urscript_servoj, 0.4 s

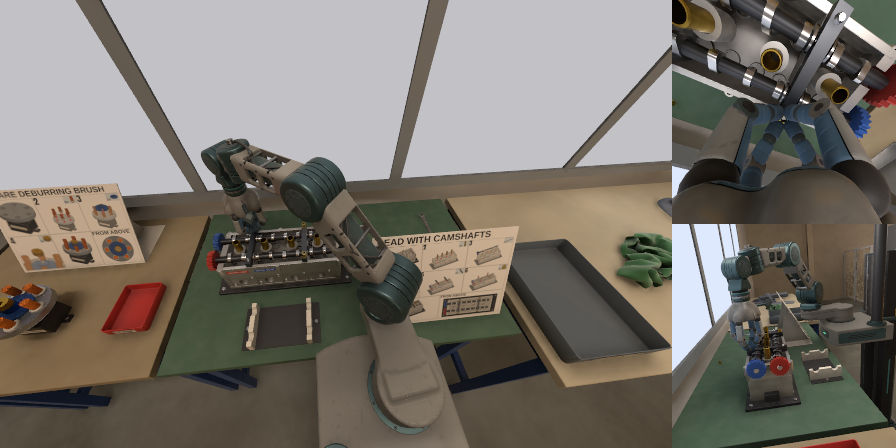R joints -6 -45 38 65 0 76 -21, 531 384 174, 0 0 -100, 33 95 0, 7, tips 0 -13 156, 13 0 156, 0 13 156, -13 0 157. Torso joints 574. Base. Head -6 49. Camera 18 155 743, 66 -7 -75, -10 -99 0
servoj([-0.1005, -0.7781, 0.6703, 1.1403, 0.0028, 1.3312, -0.3620])
rq_move(244)
set_thumb([0.000, -0.013, 0.156])
set_index([0.013, 0.000, 0.156])
set_middle([0.000, 0.013, 0.156])
set_ring([-0.013, 0.000, 0.157])
set_torso([0.574])
set_base([0.000, 0.000, 0.0000])
set_head([-0.1014, 0.8500])

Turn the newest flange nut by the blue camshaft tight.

servoj([-0.1795, -0.6792, 0.6321, 1.2014, 0.0071, 1.3103, 0.5257])
rq_move(255)
set_thumb([0.000, 0.013, 0.139])
set_index([-0.025, 0.000, 0.127])
set_middle([0.000, -0.025, 0.126])
set_ring([0.026, 0.000, 0.126])
set_base([0.000, 0.000, 0.0003])
set_head([-0.1042, 0.8500])
